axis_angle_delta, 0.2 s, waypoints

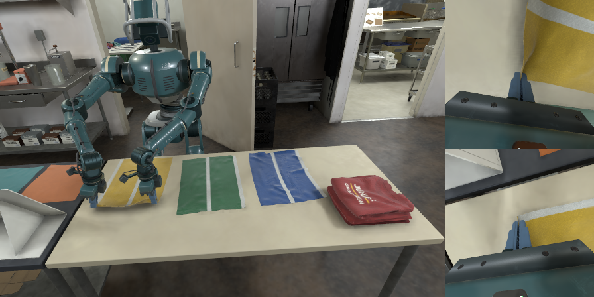R 597 -215 838, 0 -26 -97, -100 1 0, 2. L 591 21 833, 0 1 -100, -100 1 0, 2. Base. Camera 1333 302 1524, -85 0 -53, 3 100 -5

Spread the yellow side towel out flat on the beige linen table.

right position: -0.1 0.0 0.1; rotation: 0.02 -0.99 -0.11 0.2; gripper: 0.0
left position: -0.1 0.0 0.1; rotation: 0.01 -0.98 -0.22 0.2; gripper: 0.0
base: 0.2 0.0 0.0
